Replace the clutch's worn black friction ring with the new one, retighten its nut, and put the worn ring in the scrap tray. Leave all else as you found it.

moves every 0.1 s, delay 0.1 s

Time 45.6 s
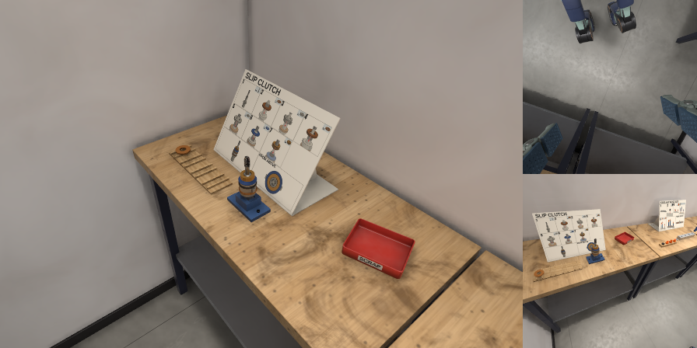C538 R450617256500600500404500526138e416542175

hold
B501501499
B504503498
B508506496
B512508493
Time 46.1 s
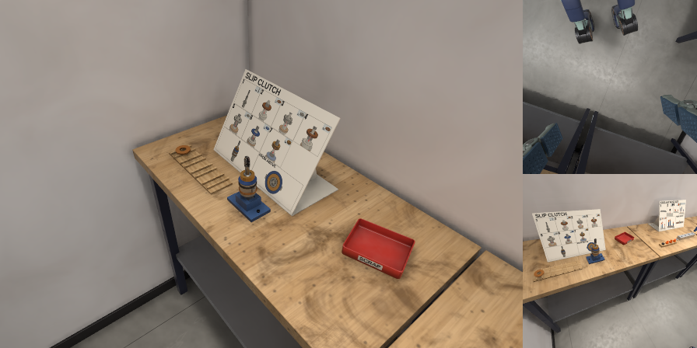C538 R450617257500600500404500527138e416542176

B516511491
B519514489
B523517487
B527519484
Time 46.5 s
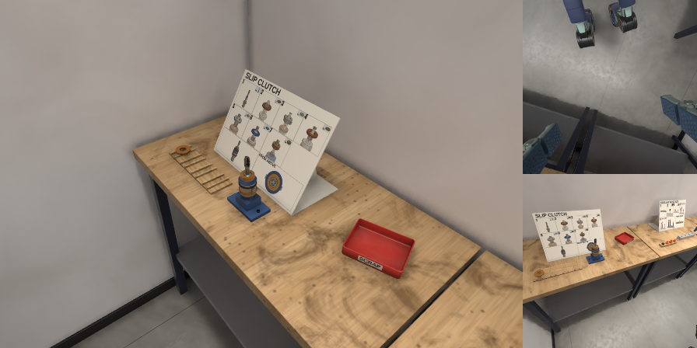C538 R450617265500600500405500530138e414542183

B530521483
B533524481
B537526479
B540528477
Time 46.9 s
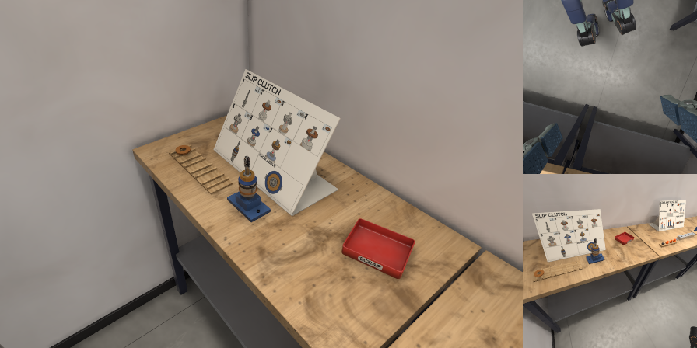C538 R450617278500600500406500535138e410542198

B542530476
B544531475
B548533473
B549534472
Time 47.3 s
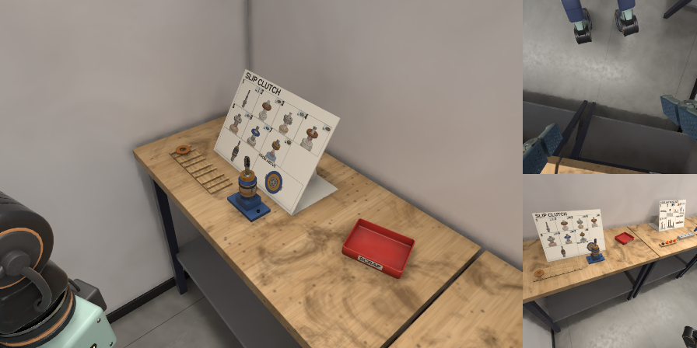C538 R451617297500600500409500542138e406542219

B550535472
B551536471
B553536470
B555538469
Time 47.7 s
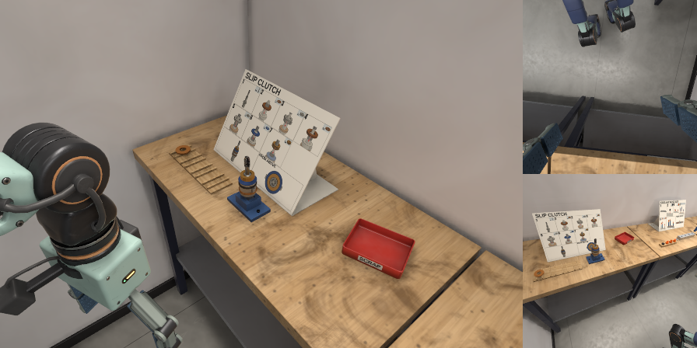C538 R455617318500600500413500550138e403542244

B554538469
B554538469
B556538468
B555537469
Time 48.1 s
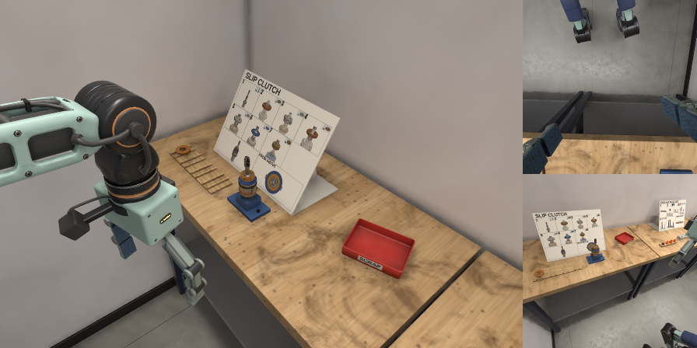C538 R461617341500600500418500558138e402542272

B555538469
B554538470
B553537470
B550535471
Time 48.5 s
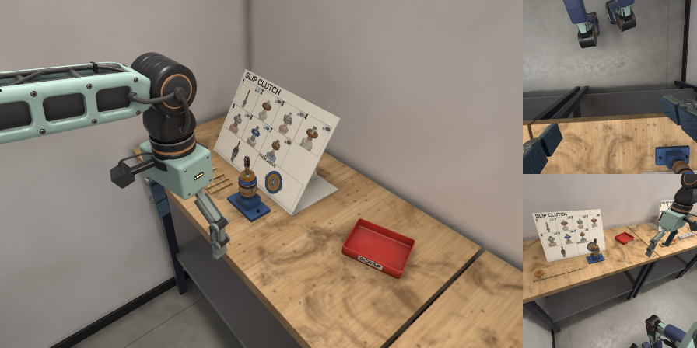C538 R469618363500600500424500565138e404542300

B550534472
B548533473
B545532474
B542530476
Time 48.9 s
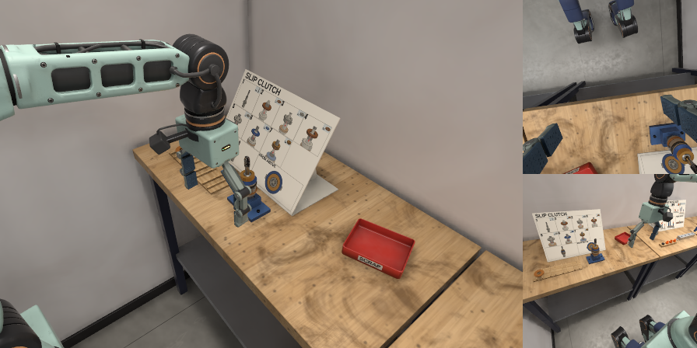C538 R479618382500600500430500571138e408542325

B540528477
B537526479
B534524481
B530521483
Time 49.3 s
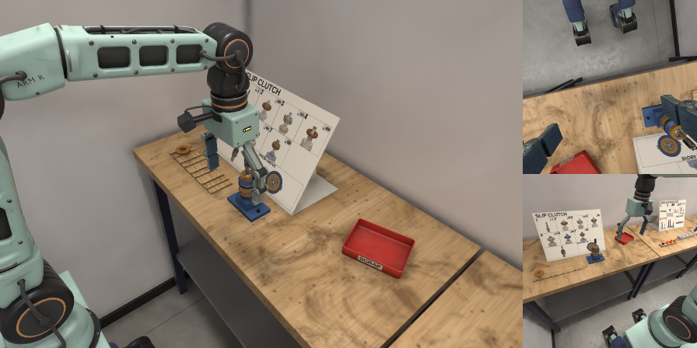C538 R487618396500600500435500576138e413542345

B527519484
B524517486
B519514489
B516512491
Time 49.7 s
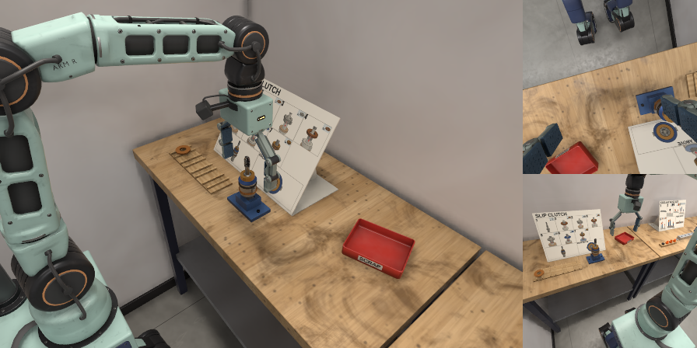C538 R493618406500600500438500579138e417542359

B512509493
B508506495
B504503498
hold
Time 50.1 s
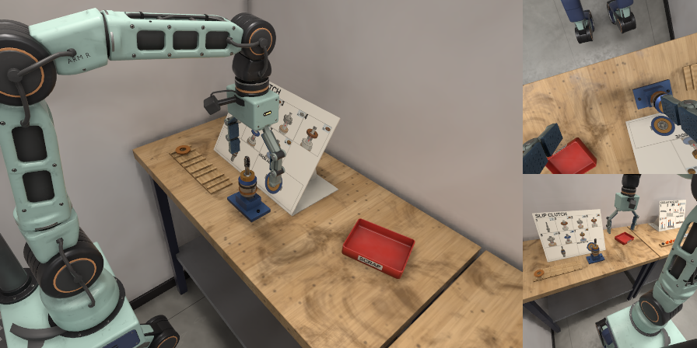C538 R496618409500600500440500580138e419542365

hold
hold
R499501504500508500496
R498502509500516500492
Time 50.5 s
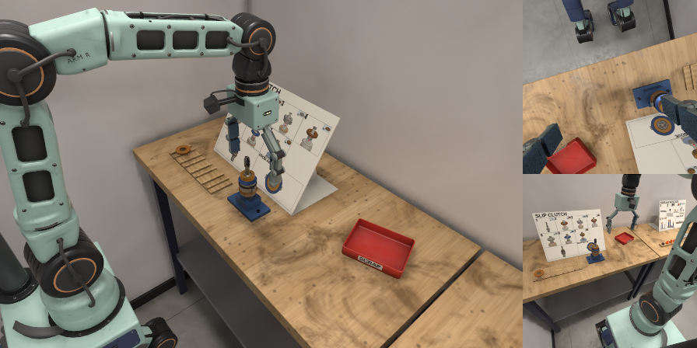C538 R495617409500600500441500580138e419542365

R498503511500519500500
R498503510500519500492
R498502510500519500500
R498502510500519500496
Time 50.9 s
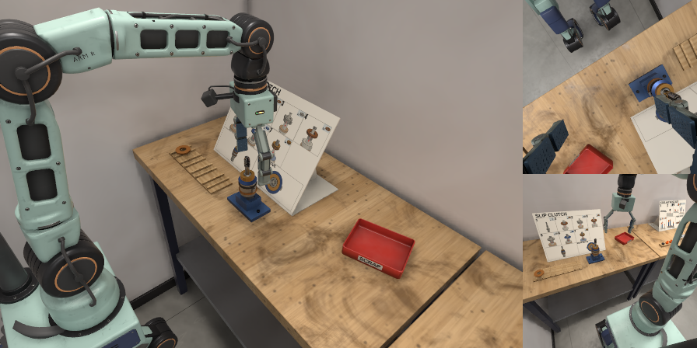C538 R495619414500600500466500594125e420543367

R498502510500519500500
R498502509500519500496
R498502510500519500500
R499503510501519500496
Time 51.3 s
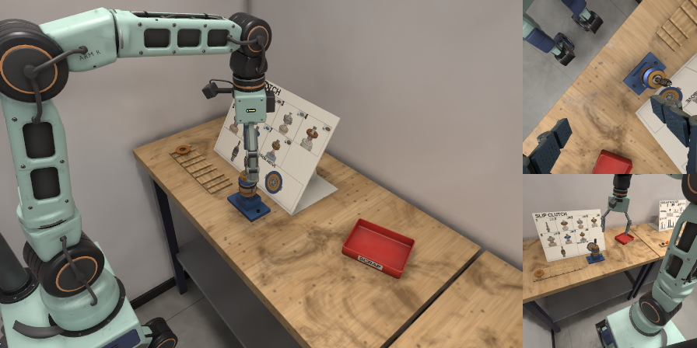C538 R494620418500600499495501600117e421543369

R498503510501519500500
R498502510500519500496
R498502511500519500500
R498503511500519500496
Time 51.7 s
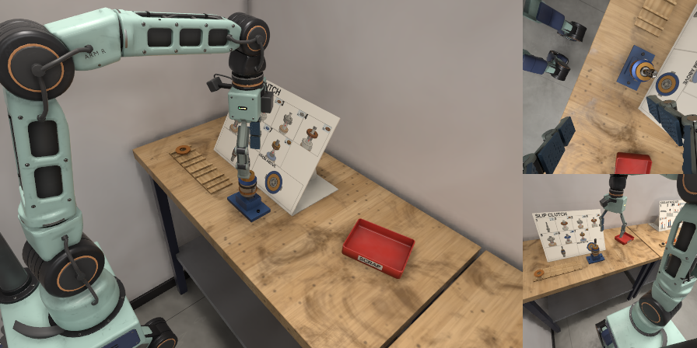C538 R493621423500600500523500597109e422543370

R498503511500519500500
R498502511500519500496
R498502511501519500500
R498502510501517500500
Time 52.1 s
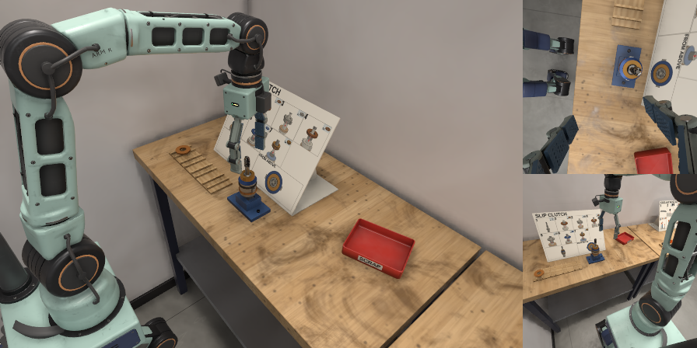C538 R492622427500600499550501586100e423544373

R499501506500511500500
hold
hold
hold
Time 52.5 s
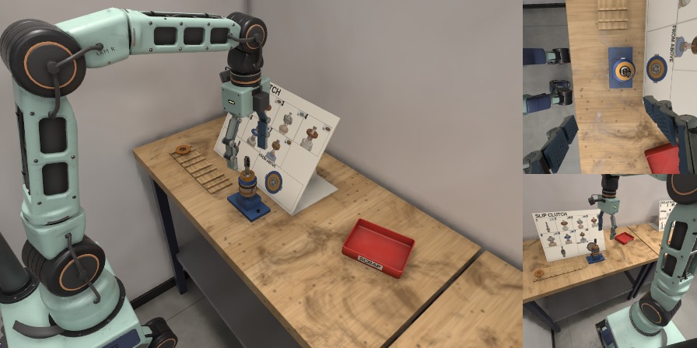C538 R492622430500600500562501579100e424544374

R499501503500508500496
R499502506500516500492
R499503508500519500500
R499504508500520500496
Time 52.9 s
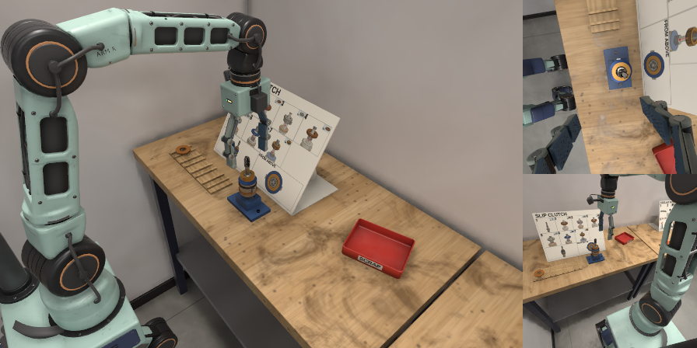C538 R491623431500600500573500568092e424544375

R499504508500519500500
R499503508500519500497
R499502508500520500500
R499503508500519499496
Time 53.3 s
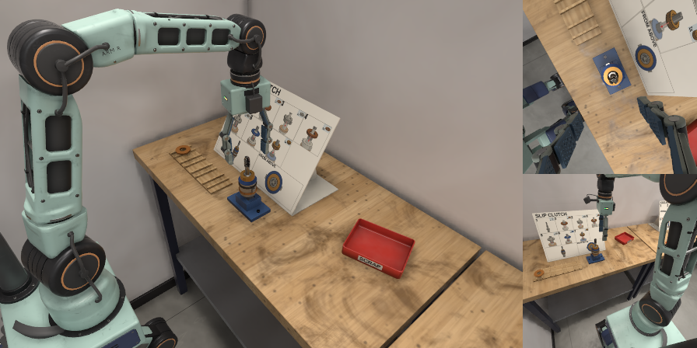C538 R491624435499600500590501544085e425545377

R500503508500519499500
R500504508500520500496
R499504508501519500500
R499504508501519500496
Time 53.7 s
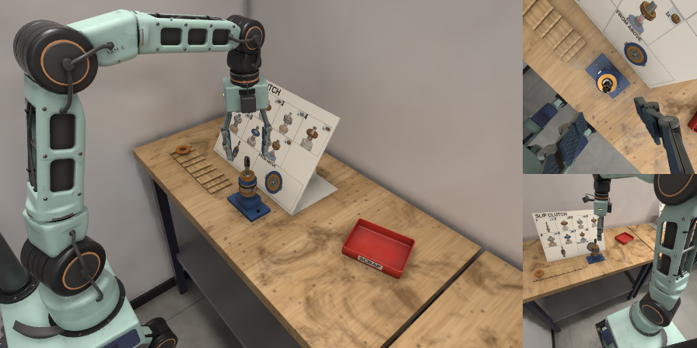C538 R491626438500600500599500515077e426546380

R499503508500519500500
R499503508500519500497
R499503508500519500500
R500503507500519500496
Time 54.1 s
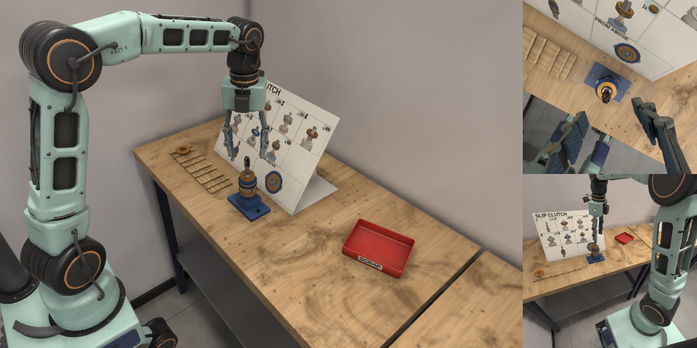C538 R490627442500600500599500486069e426546382

R500504508500519500500
R499503508500518500500
R499502505500512500500
hold
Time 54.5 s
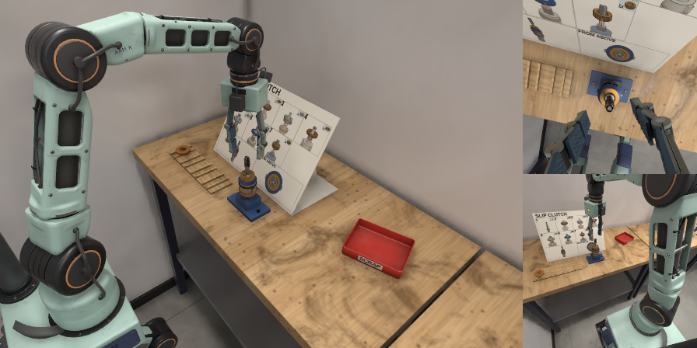C538 R490628445500600500592500460065e427547385

hold
R500507499500501500497
R500515500500503500494
R500518500500503500500
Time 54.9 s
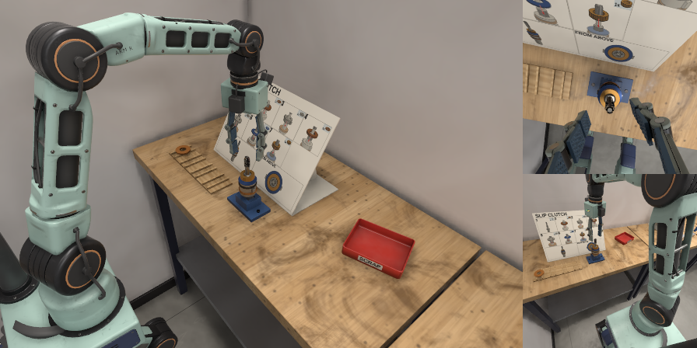C538 R490631445500600500590500457060e427548385

R500517500500503500500
R500517500500504500500
R500518501500504500495
R499519500500504500500
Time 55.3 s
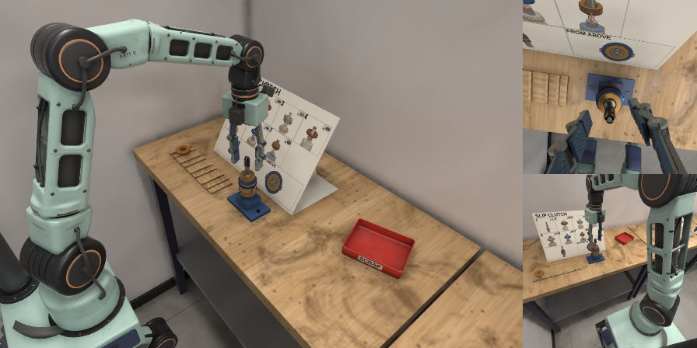C538 R490638445500600500588500452057e427548387

R499518499500503499500
R499517499500503499497
R499517499501503500500
R500511499
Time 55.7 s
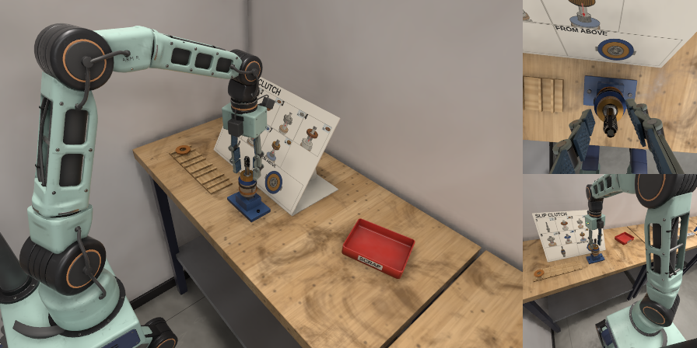C538 R489646445500600500585500448051e428549388

R500503499500501500500
R500500500
hold
R500500500500500500494
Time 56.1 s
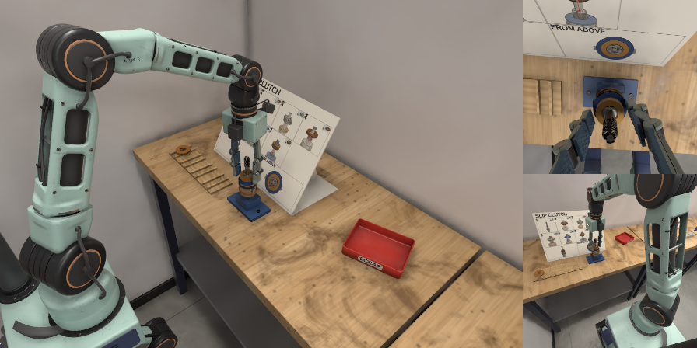C538 R489648445500600500584500447051e428549389

R501500501
R501500501500500500471
hold
hold
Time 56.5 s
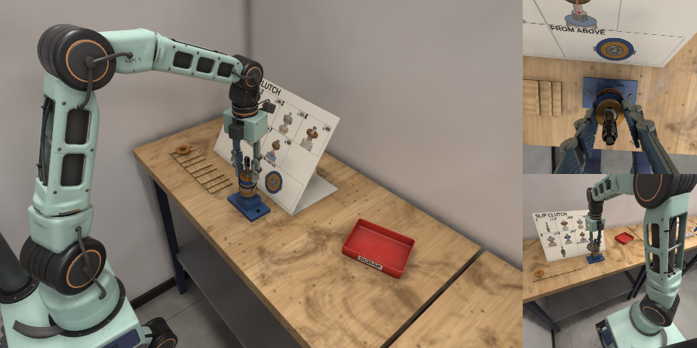C538 R490648445500600500584500446039e428549389

hold
hold
hold
R500500501500481500500
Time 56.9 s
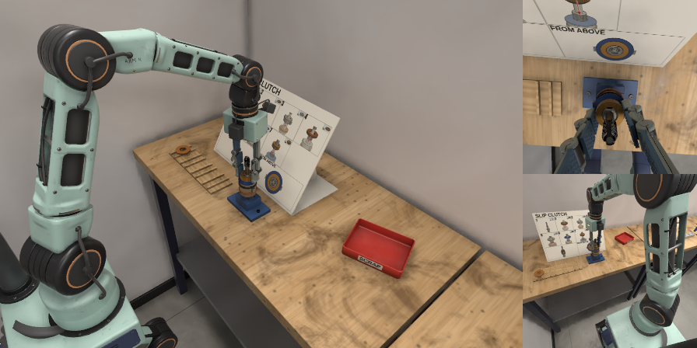C538 R490648445500600500584500446038e428549389

R500500501500461500500
R500500501500454500500
R500500501500452500500
R500500500500451500500
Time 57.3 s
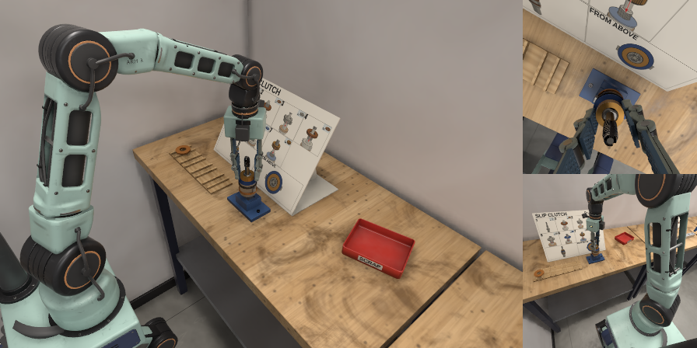C538 R490648445500600500600500496039e429549388

R500500500500451501500
R500500500500451500500
R500500500500451500500
R501499500500452500500
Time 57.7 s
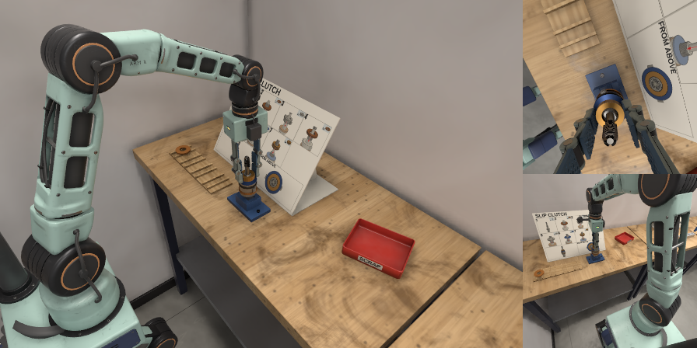C538 R490648445500600500579500561039e431549387

R501498500500452500500
R500498500501451500500
R500498500501452500500
R501498500500452500500
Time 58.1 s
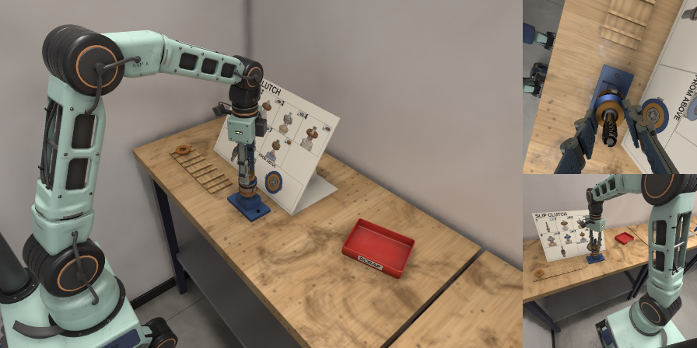C538 R490648445500600500521500598039e433549385

R500498500500452500500
R500498500500452500500
R500498500500452500500
R500498500500452500500
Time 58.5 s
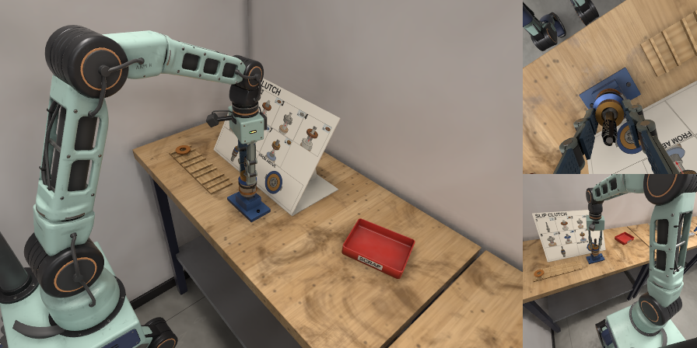C538 R490648445500600499453501588039e434549384

R500498500501456500500
R500498500500471500500
hold
R500498499500497500500
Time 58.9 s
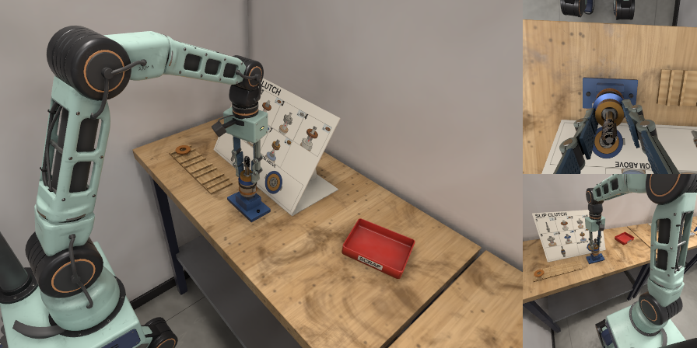C538 R490648445500600500416500555039e436549382

hold
R500498500500495500500
R500498500500478500500
R500497500500458500500
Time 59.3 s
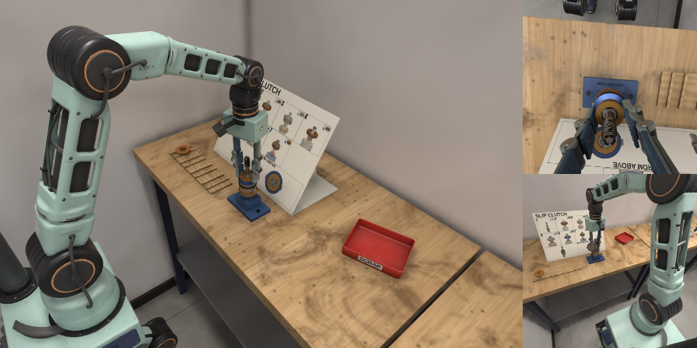C538 R490649445500600500413500549039e436549382

R500497500500450500500
R500498500500448500500
R500498500500449500500
R501497499500449500500
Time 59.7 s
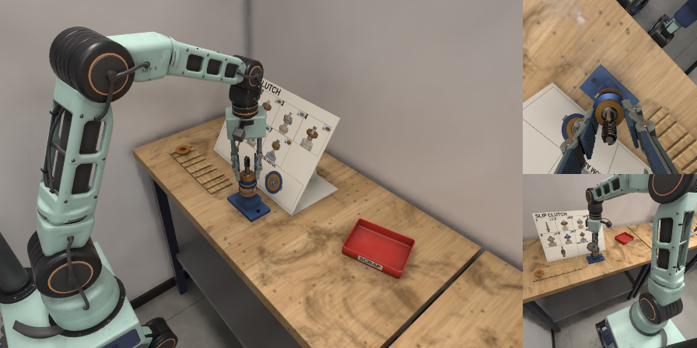C538 R490648445500600500402500478038e438549381

R501498499500449500500
R501498499500449500500
R501498500500450500500
R501498500500449500500
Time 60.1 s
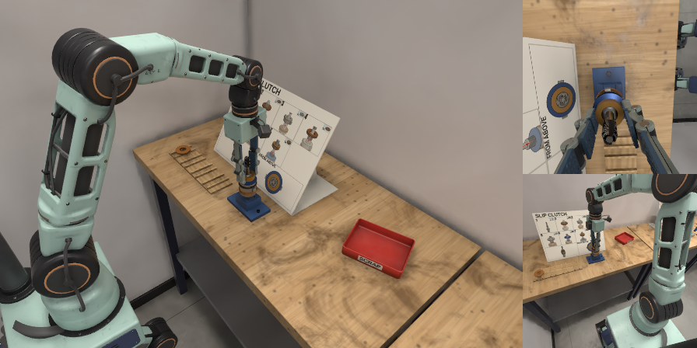C538 R490648445500600500444500417038e439550379

R501497500500449500500
R501497500500450500500
R501497501500448500500
R502497501500450500500
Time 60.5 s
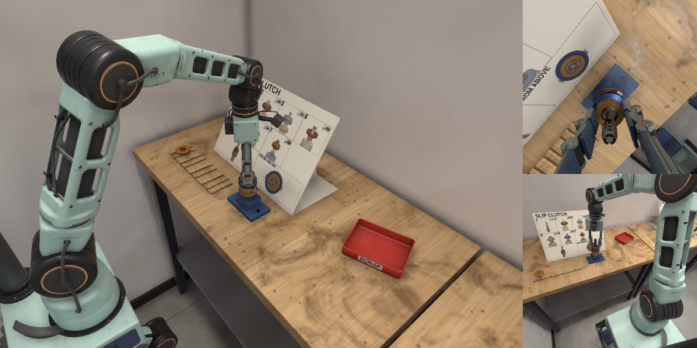C538 R490648445500600500517500401038e442550377

R502497501501454500500
R501498501501461500500
R501498501501468499500e508502493
R501498501501482499500
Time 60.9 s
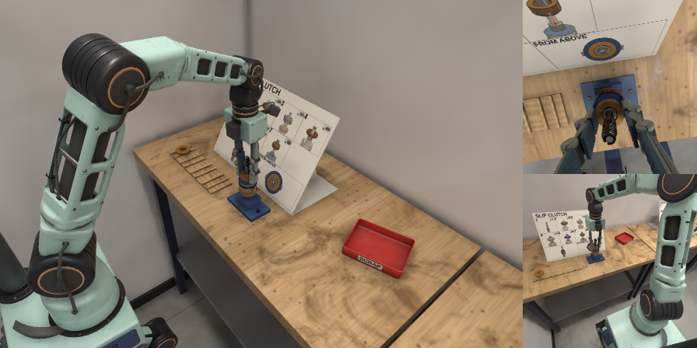C538 R490648445499600499573500432038e445551375

hold
hold
R501496501
R501495501
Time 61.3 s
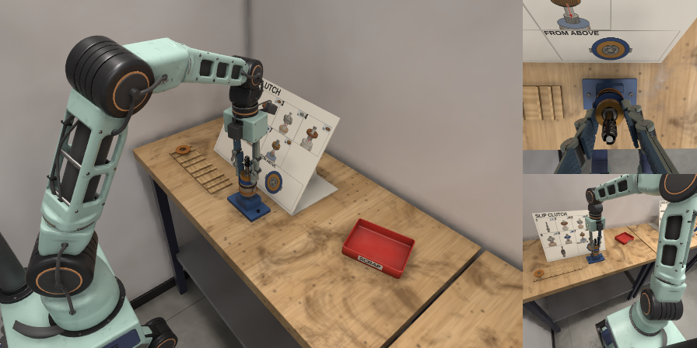C538 R490648445500600500580500440038e446551374

R501493501
R501492501
hold
hold
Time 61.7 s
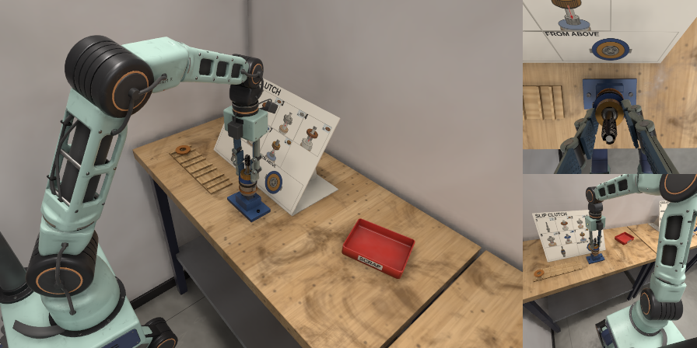C538 R490647445500600500580500440038e446551374

R500496500
hold
hold
R500499500
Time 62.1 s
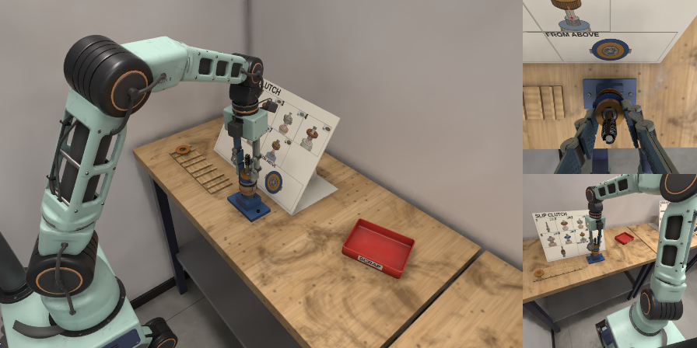C538 R490647445500600500580500440038e446551373

R500501500500500500500
R500502500
R500501499500500500515
R499500499
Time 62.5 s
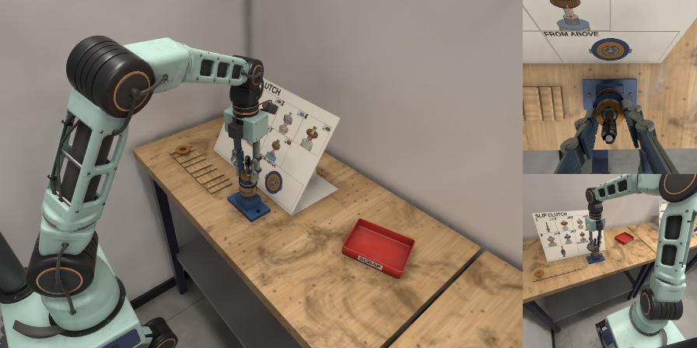C538 R490648445500600500580500440038e446551374

hold
hold
R500501500500504500500
R500500500500523500500
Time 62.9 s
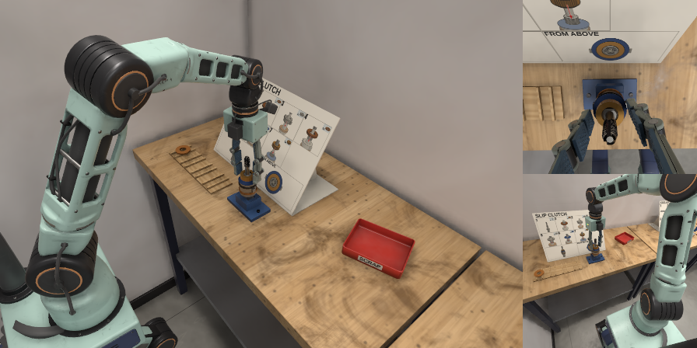C538 R490648445500600500579500439053e446551374

R500500500500544500500
R500500500500553500500
R500500500500554500500
R500500500500554500500
